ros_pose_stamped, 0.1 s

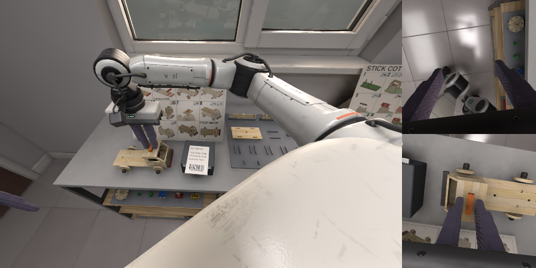R 467 -49 122, 0 0 -100, 57 82 0, 20. L 380 280 147, -1 1 -100, 82 -57 -1, 86. Base. Head -33 49. Camera 136 -43 498, 55 -36 -75, -55 -84 0
right_pose: {position: {x: 0.4668, y: -0.0493, z: 0.1219}, orientation: {x: -0.298, y: -0.954, z: 0.000, w: 0.001}}
right_gripper: {position: 0.0199}
left_pose: {position: {x: 0.3801, y: 0.2798, z: 0.1473}, orientation: {x: -0.887, y: -0.461, z: 0.003, w: 0.006}}
left_gripper: {position: 0.0865}
base: {forward: 0.0000, left: 0.0000, turn_left: 0.000}
head: {pan: -0.578, tilt: 0.850}

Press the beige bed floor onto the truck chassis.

right_pose: {position: {x: 0.4614, y: -0.0577, z: 0.1399}, orientation: {x: -0.315, y: -0.949, z: 0.000, w: 0.001}}
left_pose: {position: {x: 0.3800, y: 0.2795, z: 0.1471}, orientation: {x: -0.887, y: -0.461, z: 0.003, w: 0.006}}
base: {forward: 0.0000, left: -0.0001, turn_left: 0.000}
